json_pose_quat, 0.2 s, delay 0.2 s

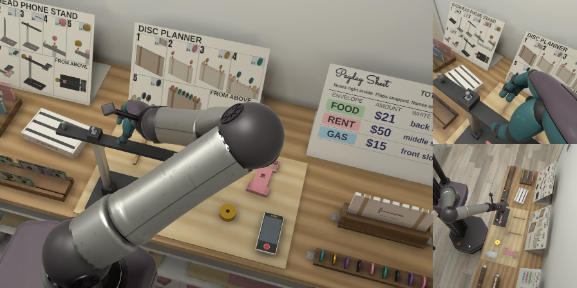R 466 108 323, -12 45 -88, 96 27 1, 44, tips 15 17 124, 23 76 126, 7 77 125, -10 41 64, -22 39 58. Base. Camera -233 -294 1359, 57 13 -81, 27 -96 3
{"arm": {"position": [0.466, 0.108, 0.323], "rotation": [0.190, -0.587, -0.773, -0.148], "gripper": 0.044, "thumb": [0.015, 0.017, 0.124], "index": [0.023, 0.076, 0.126], "middle": [0.007, 0.077, 0.125], "ring": [-0.010, 0.041, 0.064], "little": [-0.022, 0.039, 0.058]}, "base": [0.000, 0.000, 0.000]}

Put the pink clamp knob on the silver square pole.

{"arm": {"position": [0.493, 0.086, 0.328], "rotation": [0.169, -0.447, -0.872, -0.107], "thumb": [0.015, 0.018, 0.124], "ring": [-0.010, 0.040, 0.066], "little": [-0.021, 0.039, 0.060]}}
